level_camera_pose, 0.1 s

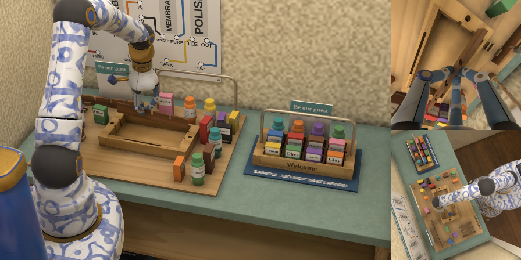R -192 989 1492, -6 100 3, 31 -1 95, 1, tips 0 -12 146, 5 4 145, -5 4 144. Base. Camera 1091, -2 58 81, 100 3 0
R452747623494600503531499595001t500500500i500500500m500500500 B500500500

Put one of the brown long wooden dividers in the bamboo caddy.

R452748623494600502531500595020t500521487i475484478m524486480
